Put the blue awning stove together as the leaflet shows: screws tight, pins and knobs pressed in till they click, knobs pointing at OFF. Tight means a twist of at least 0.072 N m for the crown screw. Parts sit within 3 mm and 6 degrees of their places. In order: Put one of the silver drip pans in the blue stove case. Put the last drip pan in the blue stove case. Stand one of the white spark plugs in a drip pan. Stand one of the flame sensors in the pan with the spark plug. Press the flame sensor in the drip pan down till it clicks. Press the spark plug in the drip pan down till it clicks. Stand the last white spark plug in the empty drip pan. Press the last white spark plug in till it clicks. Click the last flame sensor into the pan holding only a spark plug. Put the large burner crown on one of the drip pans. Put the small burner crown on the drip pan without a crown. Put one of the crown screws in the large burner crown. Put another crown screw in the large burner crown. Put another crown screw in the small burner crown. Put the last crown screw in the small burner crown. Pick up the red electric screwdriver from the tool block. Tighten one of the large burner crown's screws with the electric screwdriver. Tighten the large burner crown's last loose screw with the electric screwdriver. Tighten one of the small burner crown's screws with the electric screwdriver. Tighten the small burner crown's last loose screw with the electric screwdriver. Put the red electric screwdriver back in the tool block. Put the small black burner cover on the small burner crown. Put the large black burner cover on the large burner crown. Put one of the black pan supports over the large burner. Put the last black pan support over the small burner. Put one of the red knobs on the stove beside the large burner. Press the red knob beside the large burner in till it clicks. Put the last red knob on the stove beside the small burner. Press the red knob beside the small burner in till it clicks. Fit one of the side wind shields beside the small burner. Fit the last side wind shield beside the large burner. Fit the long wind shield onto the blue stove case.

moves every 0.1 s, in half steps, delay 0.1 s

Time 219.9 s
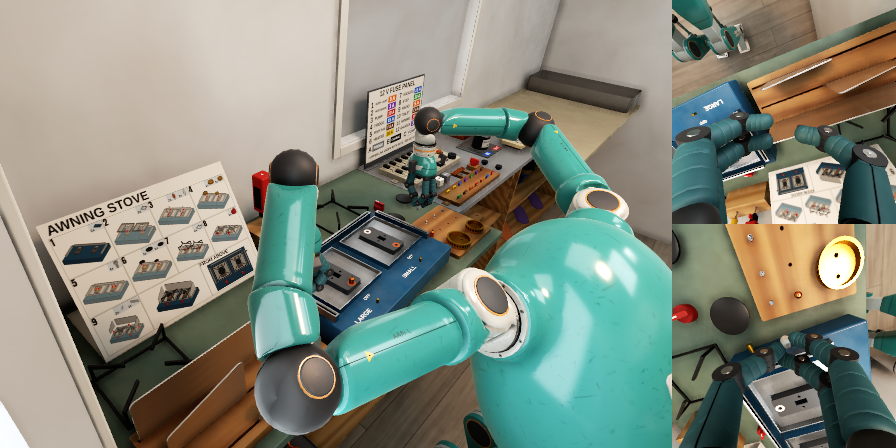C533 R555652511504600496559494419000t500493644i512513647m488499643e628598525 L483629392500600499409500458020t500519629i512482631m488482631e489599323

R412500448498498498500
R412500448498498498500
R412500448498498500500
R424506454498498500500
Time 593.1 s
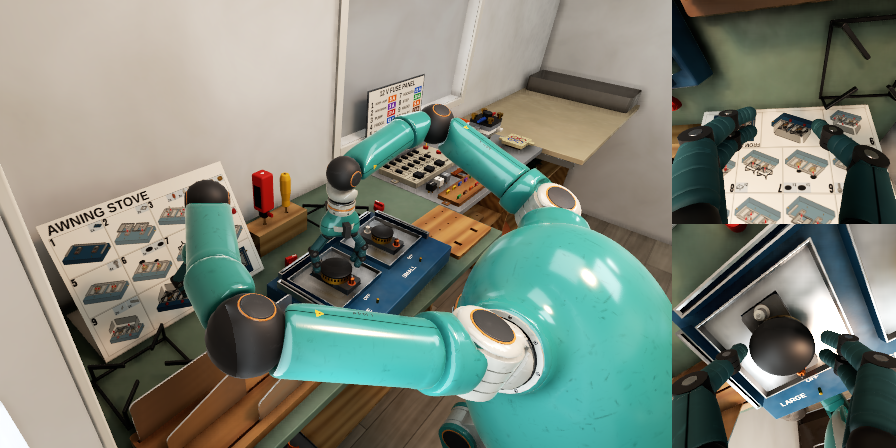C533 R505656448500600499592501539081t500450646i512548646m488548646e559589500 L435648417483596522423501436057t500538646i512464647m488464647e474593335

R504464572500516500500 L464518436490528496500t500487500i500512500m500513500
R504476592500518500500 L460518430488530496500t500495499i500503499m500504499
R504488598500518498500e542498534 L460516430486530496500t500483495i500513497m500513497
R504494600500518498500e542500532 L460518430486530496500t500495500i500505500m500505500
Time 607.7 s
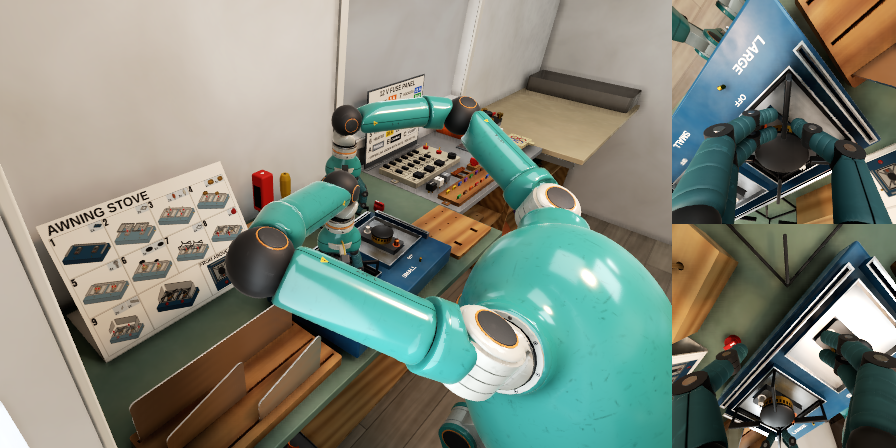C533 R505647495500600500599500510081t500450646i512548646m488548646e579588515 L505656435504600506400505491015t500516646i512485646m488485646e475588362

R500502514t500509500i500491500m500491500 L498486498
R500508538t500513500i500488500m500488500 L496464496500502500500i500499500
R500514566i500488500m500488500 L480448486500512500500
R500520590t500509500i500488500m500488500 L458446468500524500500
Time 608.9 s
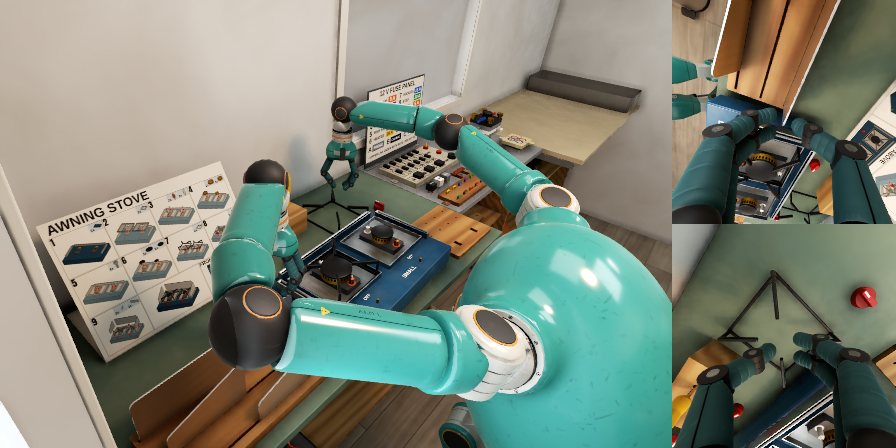C533 R504658545500600499599500510019t500482643i512518645m488518645e575600517 L472642411507600504410505543016t500517645i512484646m488484647e475590335

R500506544t500506498i500495499m500495499 L422500440500534502500
R500504518t500493503i500505502m500505502 L420500440500536502500
Rt500495502i500503502 L420500440500536502500
Rm500504502 L422500440500536500500
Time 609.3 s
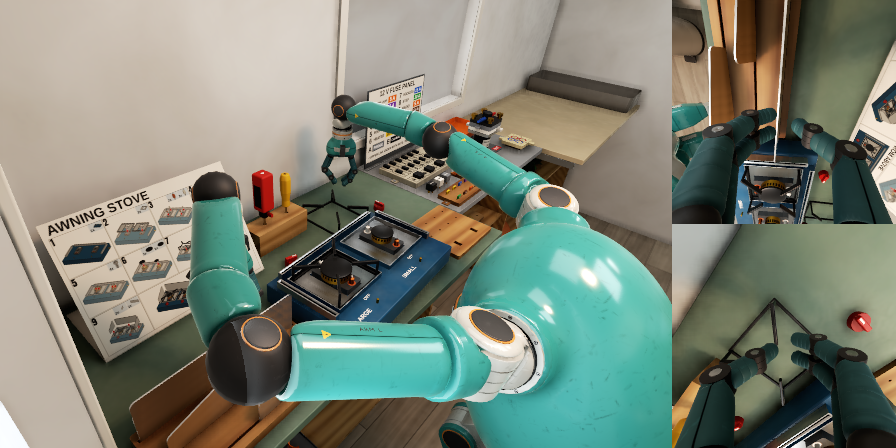C533 R504659552500600499599500510016t500483644i512516645m488516645e568604514 L455642398507600502424504565016t500517645i512484646m488484647e476593327

L420500440498536500500e506502486
L420500438498536502500
L422504442500536502500
L426512444500536502500
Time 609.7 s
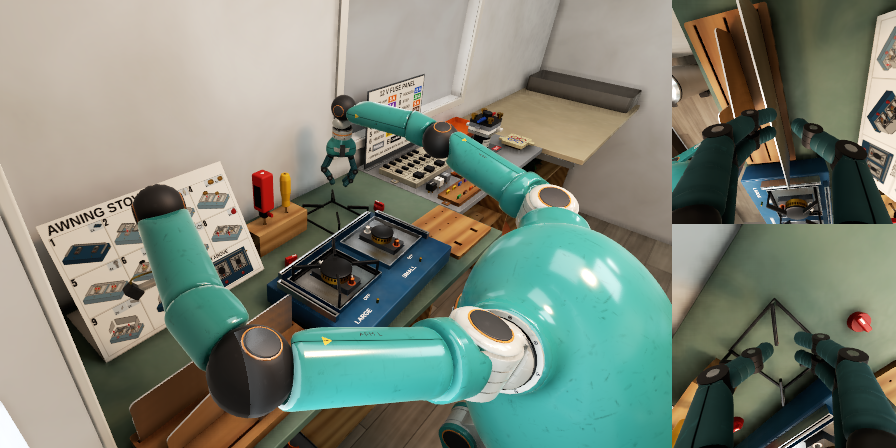C533 R504659552500600500599500510023t500480645i512519647m488519647e568604514 L437642384508600500444504583016t500517645i512484646m488484647e477594324

L438520452498530502500
L454524464498524502500
L472520480500516500500
L488510492
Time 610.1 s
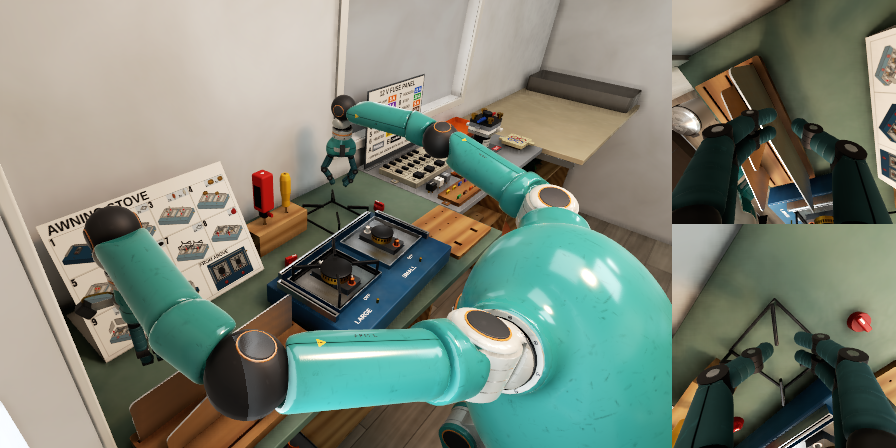C533 R504659552500600500599500510023t500480645i512519647m488519647e568604514 L425646375507600498463505593016t500517645i512484646m488484647e476597325

L498502498500502502500
hold
hold
R498502474
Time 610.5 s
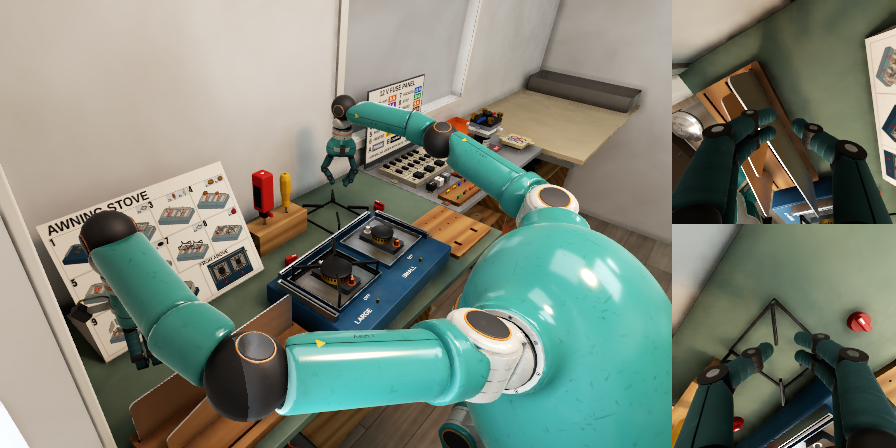C533 R504659552500600500600500510023t500480645i512519647m488519647e568604514 L424647374507600498464504593016t500517645i512484646m488484647e476598325

R496502446500498500500
R496502422
R496502408 L500500500
R496502418498498500500e522476506
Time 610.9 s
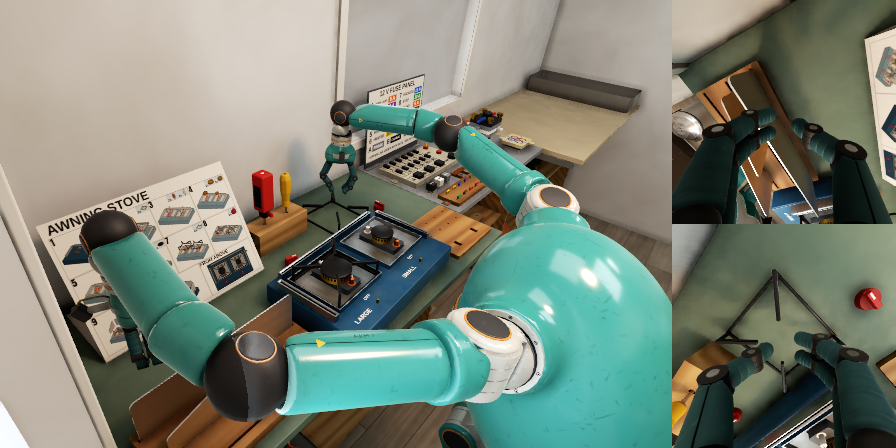C533 R503660539500600500599500511023t500480645i512519647m488519647e575601517 L424647374507600498464504593016t500517645i512484646m488484647e476598325

R498502440e510484502
R500502468
hold
hold
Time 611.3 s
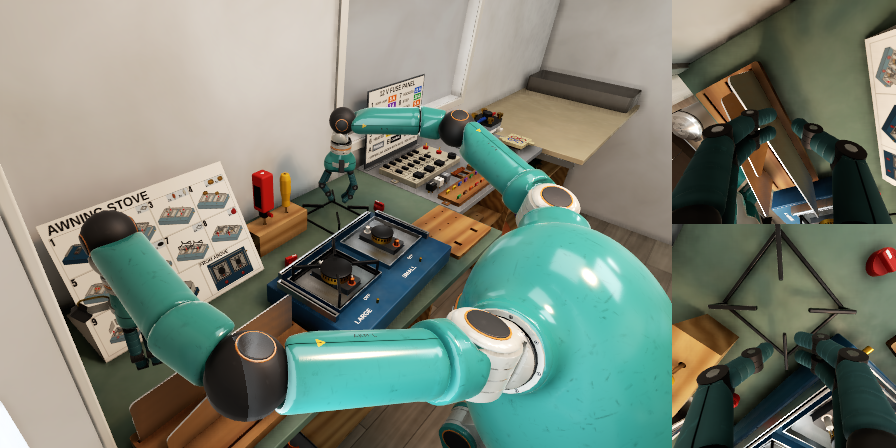C533 R503660528500600500599500512023t500480645i512519647m488519647e578598519 L424647374507600498464504593016t500517645i512484646m488484647e476597325

hold
hold
R500518490
R502536480
R504544480
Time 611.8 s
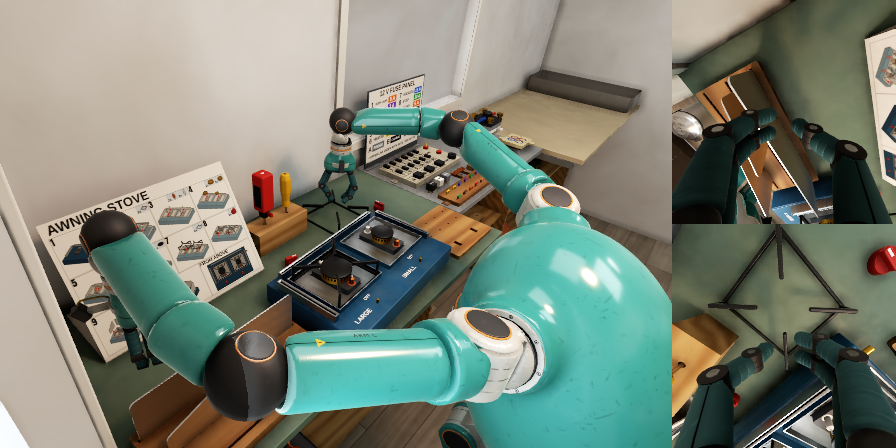C533 R503661528500600500599500512023t500480645i512519647m488519647e578598519 L424647374507600498464504593016t500517645i512484646m488484647e476597325

R504540484
R502536490
R500530496
hold
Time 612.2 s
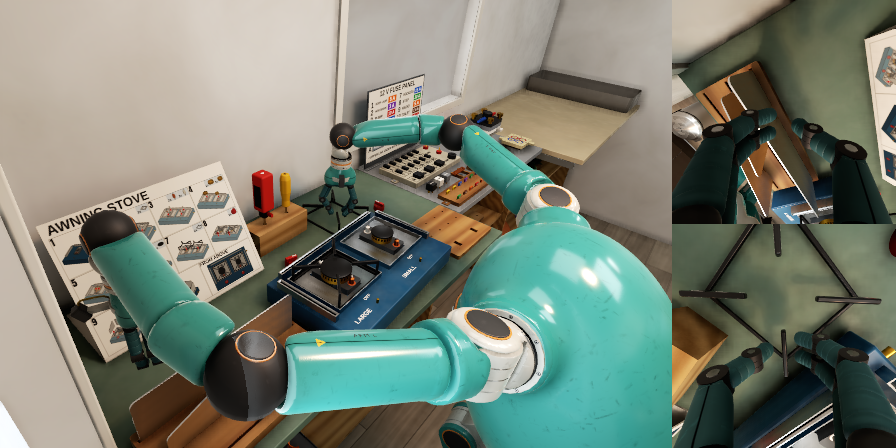C533 R504670524500600500599500512023t500480645i512519647m488519647e579601520 L424647375507600498464504593016t500517645i512484646m488484647e476597325

R498504500
hold
R500500500
Rt500504500i500495500m500495500
Ri500494500
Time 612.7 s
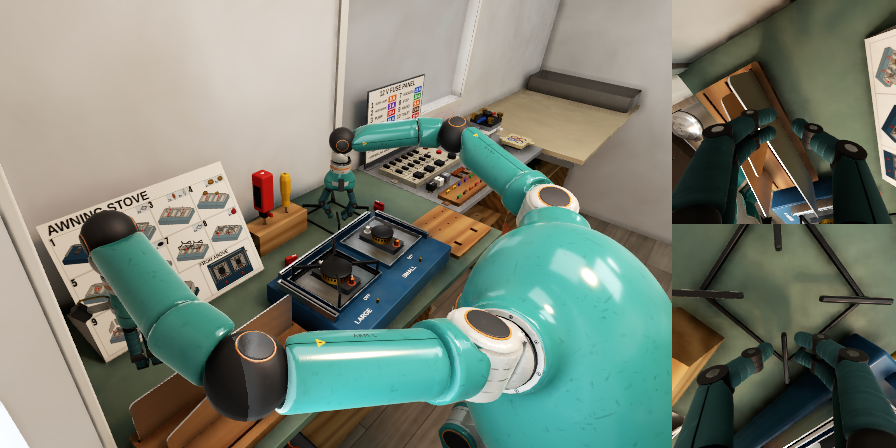C533 R504672524500600500599500512023t500480645i512519647m488519647e579603520 L424647374507600498464504593016t500517645i512484646m488484647e476597325

Rt500504500m500494500
Rt500504501i500494500m500494500
Rt500504501i500494500m500494500
Rt500505500i500494500m500494500
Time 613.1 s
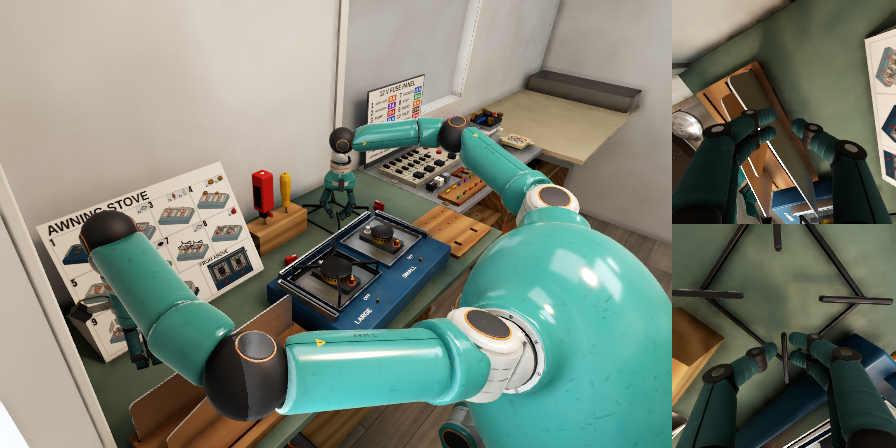C533 R504672524500600500599500512011t500485646i512512647m488512647e579602520 L424647374507600498464504593016t500517645i512484646m488484647e476597325

Rt500506500i500494500m500494500
Rt500506499i500499499m500500499
Rt500507497i500494497m500495497
Rt500519489i500484492m500484492
Rt500530480i500473486m500474486
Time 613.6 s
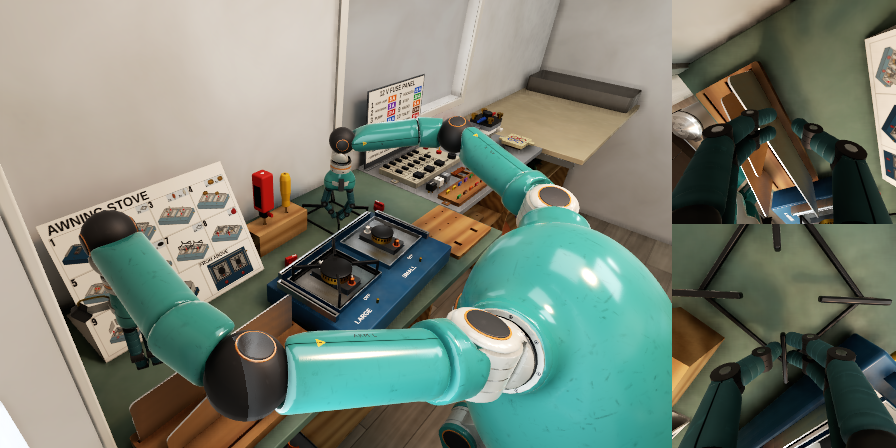C533 R504672524500600500599500512002t500490646i512509647m488509646e579602520 L424647374507600498464504593016t500517645i512484646m488484647e476597325

Rt500533477i500471483m500471484
Rm500472484
R500496500
R500478500
R500456500
R500438498500506500500
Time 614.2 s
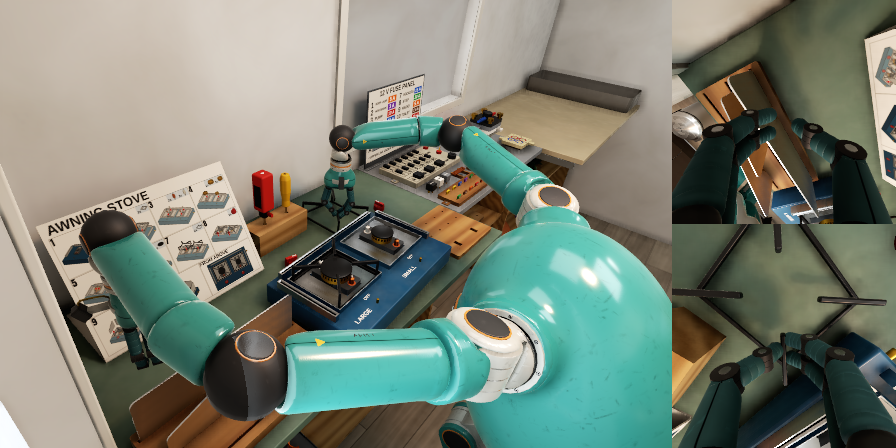C533 R504669524500600500599500512000t500491645i512508646m488507646e579602520 L424647375507600498464504593016t500517645i512484646m488484647e476597325

R500426498500514500500
R500408500500522502500
R500396500500528500500
R500388498500530500500e494448478
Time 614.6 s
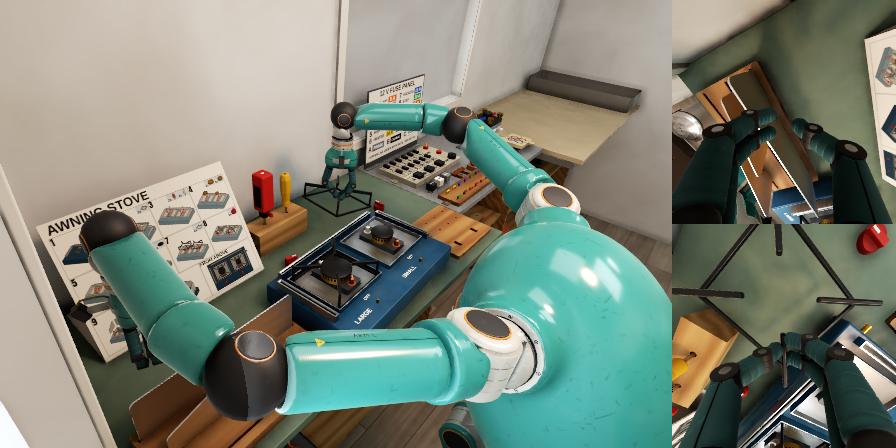C533 R504652524500600499600500499000t500491644i512508647m488507646e580596519 L424647375507600498464504593016t500517645i512484646m488484647e476597325

R500388496502530500500
R500386498502530500500
R500386500500530500500
R500388500500530500500
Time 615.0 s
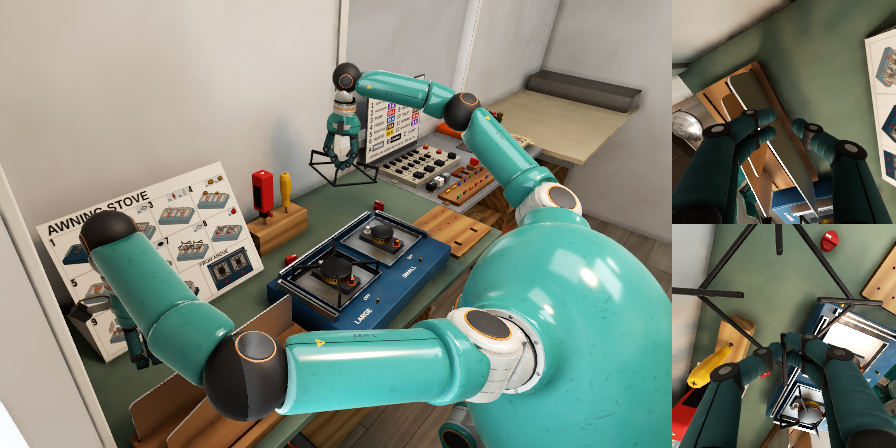C533 R504627524500600500597500476000t500491644i512508647m488507646e578585513 L424647375507600498464504593016t500517645i512484646m488484647e476598325

R500390498500530500500
R500398496502528500500
R500408496502526500500
R500418482500526500500e456468428
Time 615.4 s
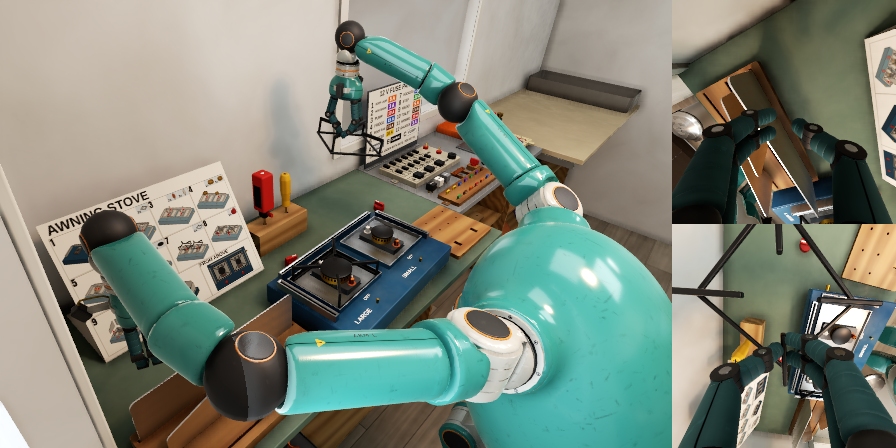C533 R504604524500600499590500456000t500491644i512508647m488507646e571576504 L424647375507600498464504593016t500517645i512484646m488484647e476598325

R496428452502532500500e472458432
R492442426502534500500e502452452
R490470412500532500500e528456480
R500494418500530500500e544462504
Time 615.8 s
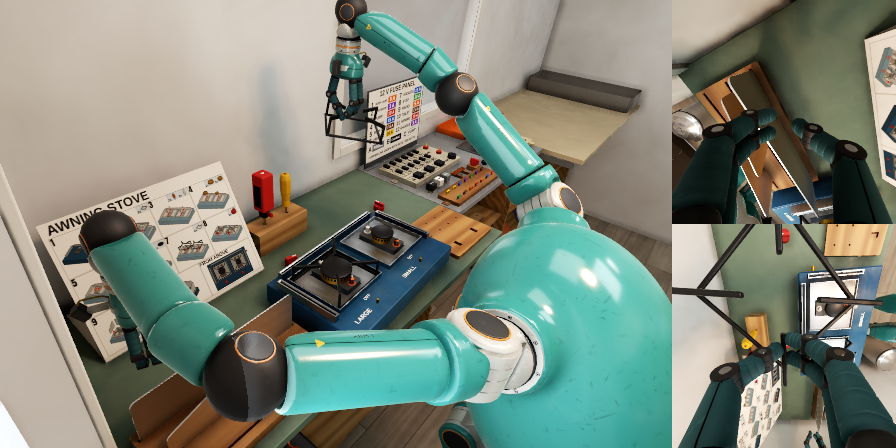C533 R503591512500600500577500436000t500491644i512508647m488507646e566568491 L424647374507600498464504593016t500517645i512484646m488484647e476598325

R524502448498528500500t500531479i500471482m500473485e560470522
R548508476498526500500
R558530490498528498500
R552556488498530498500e572506554
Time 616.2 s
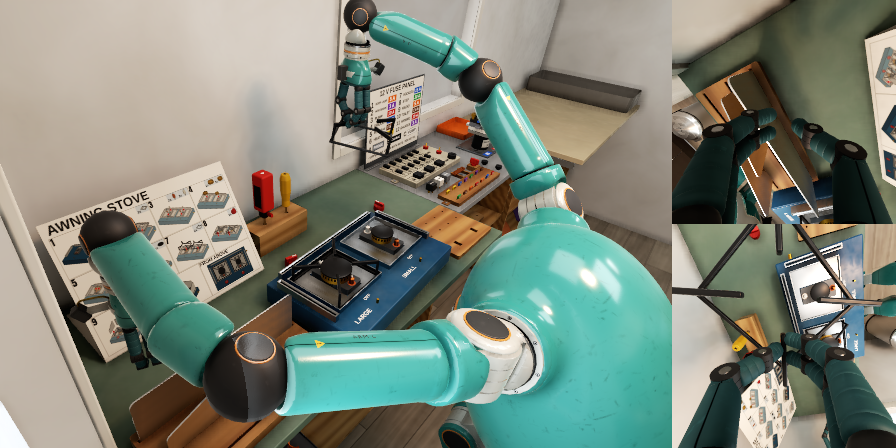C533 R510592502500600500562500421000t500491644i512508647m488507646e578560495 L424647375507600498464504593016t500517645i512484646m488484647e476598325

R534582476498530498500e552532560
R520596466500530498500e532540552
R516602462500532498500e520540542
R516600460500532500500e514544538
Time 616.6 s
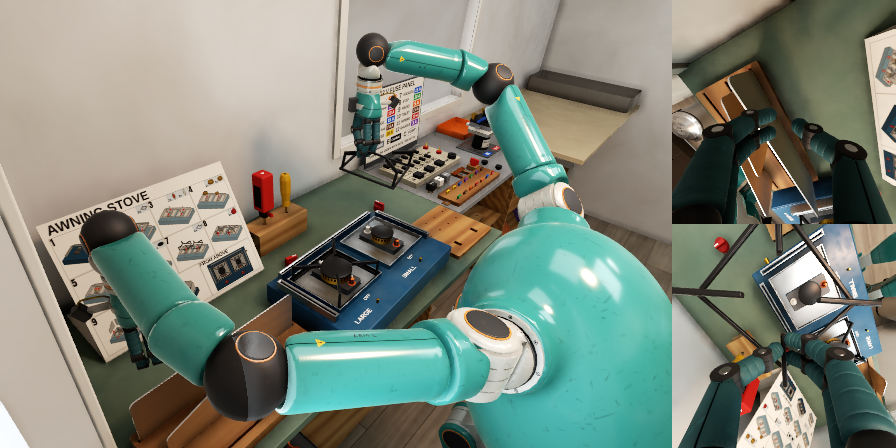C533 R517611496500600501542501409000t500491644i512508647m488507646e590565507 L424647375507600498464504593016t500517645i512484646m488484647e476598325

R516600460498530500500e508540532
R514592464498528498500
R512572472500522498500
R508550480500516498500
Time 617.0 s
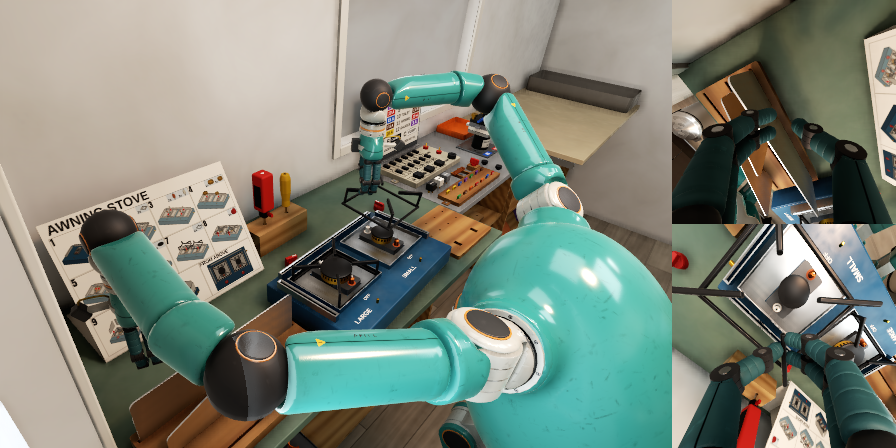C533 R521632488500600500521500402000t500491644i512508647m488507646e593573513 L424647375507600498464504593016t500517645i512484646m488484647e476598325

R506524490
hold
hold
hold
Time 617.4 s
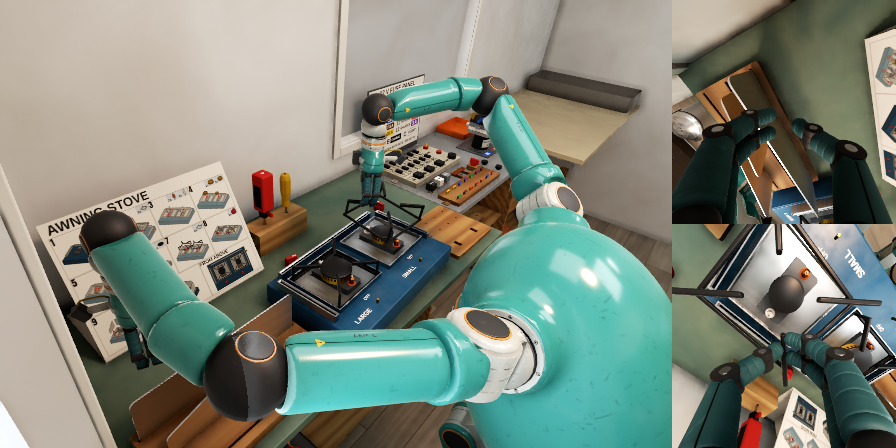C533 R522637486500600500516500401000t500491644i512508647m488507646e592575514 L424647375507600498464504593016t500517645i512484646m488484647e476598325

hold
R498518498496498494500
R498538494494494488500
R496550492492492484500
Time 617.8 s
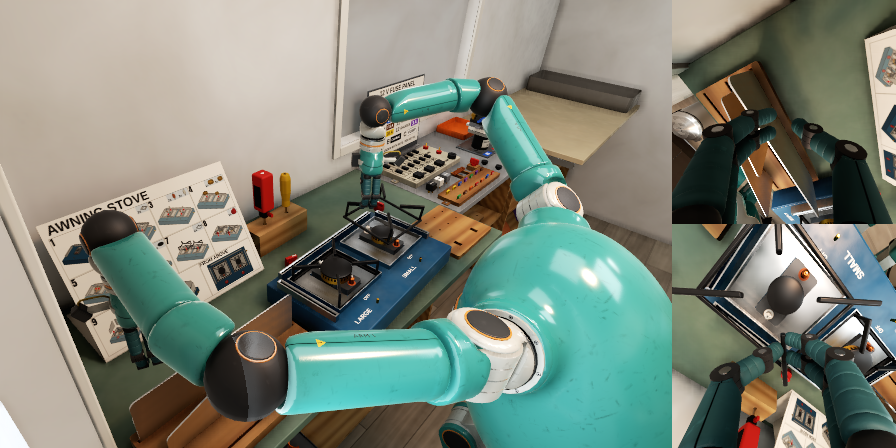C533 R522639486503600498517498401000t500491644i512508647m488507646e592575515 L424647374507600498464504593016t500517645i512484646m488484647e476598325

R496550492492492486500
R498544496494496490500
R500536498i500470481
R500528500
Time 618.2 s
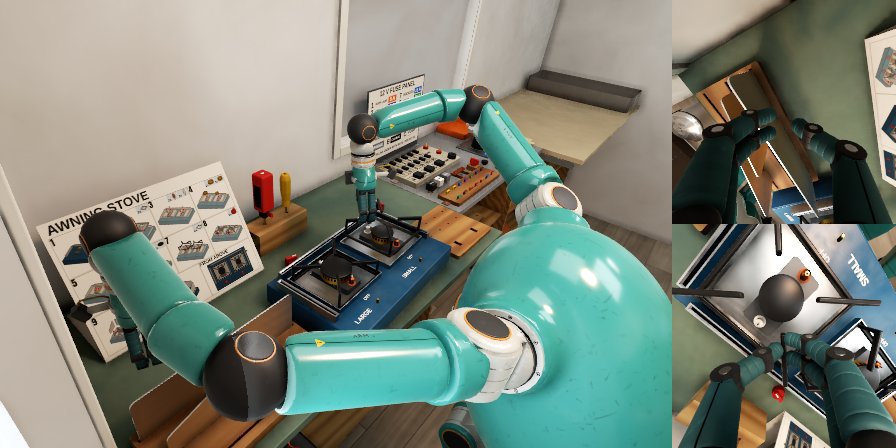C533 R521650485511599493521491403000t500491644i512508647m488507646e585580515 L424647375507600498464504593016t500517645i512484646m488484647e476598325

R500522500e498502500
R500520500
R502518500
R500512500
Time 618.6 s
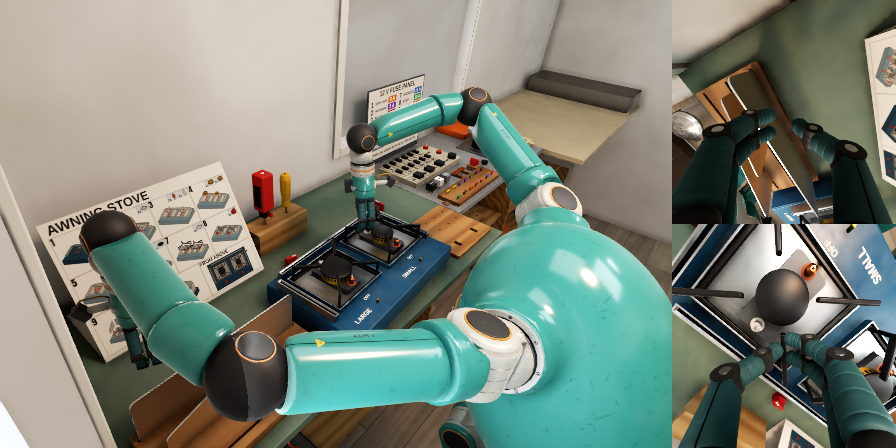C533 R521655485511599493521491403000t500491644i512508647m488507646e584582515 L424647374507600498464504593016t500517645i512484646m488484647e476598325

R500504500
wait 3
Rt500517491i500484492m500486494
Rt500501500i500499500m500499500
Rt500499500i500501500m500501500
Rt500498500i500503500m500503500
R500504500t500497499i500503499m500503499
Rt500494500i500507500m500506500
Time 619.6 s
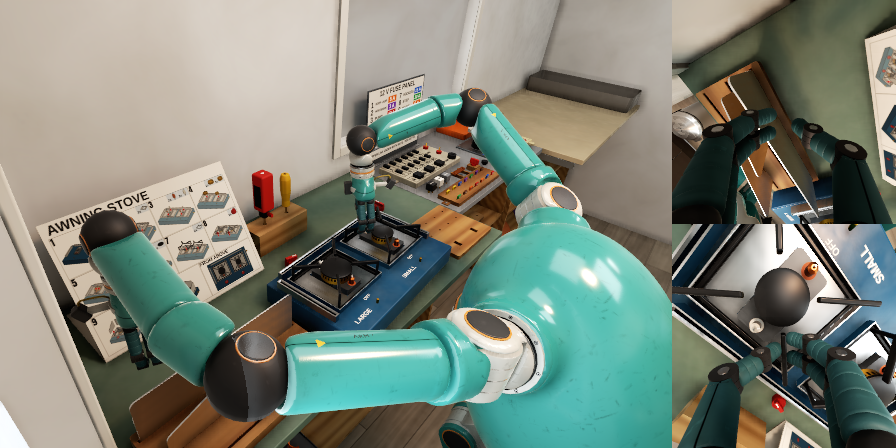C533 R521656484511599493521491403004t500489645i512510647m488510646e584583515 L424647374507600498464504593016t500517645i512484646m488484647e476598325

Rt500494500
Rt500496501i500504500
hold
hold
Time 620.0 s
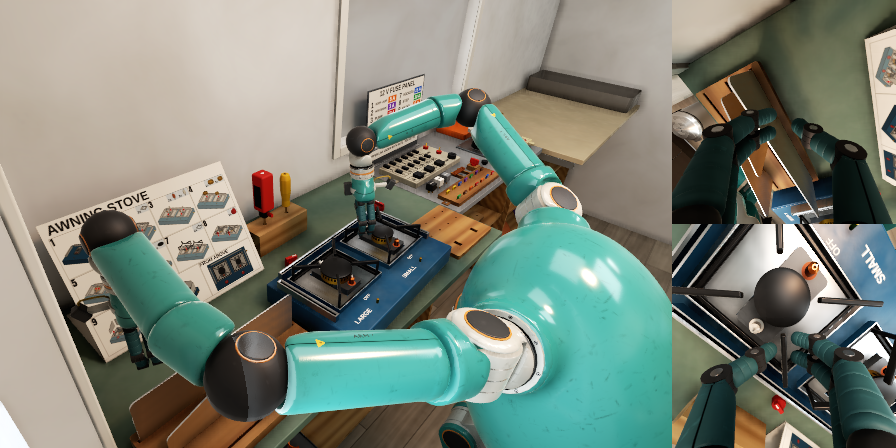C533 R521656484511599493521491403016t500483645i512516647m488515646e584583515 L424647375507600498464504593016t500517645i512484646m488484647e476598325

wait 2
R496474500500498502500t500497500i500503500m500504500
R484450500502496502500
R450450496502490504500m500503500
R416464494502484506500
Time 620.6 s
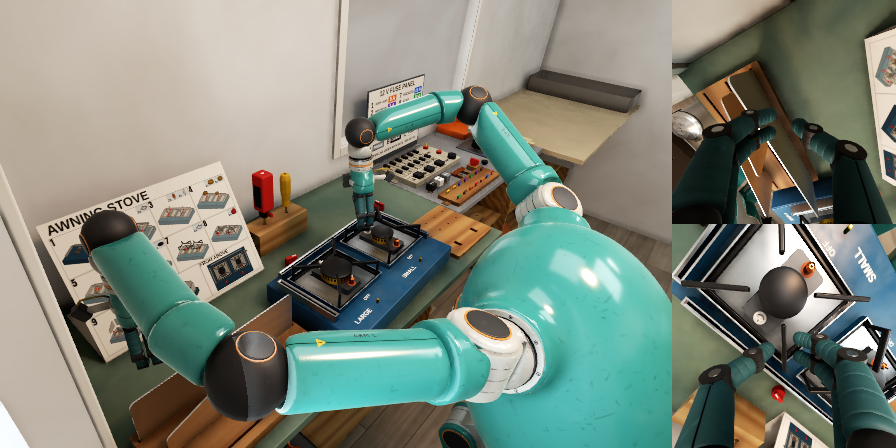C533 R518649484510599494523492403021t500480645i512518647m488518646e584581514 L424647375507600498464504593016t500517645i512484646m488484647e476598325

R398486494504480506500
R394506494506480506500
R398528494504480508500
R404546494504480508500
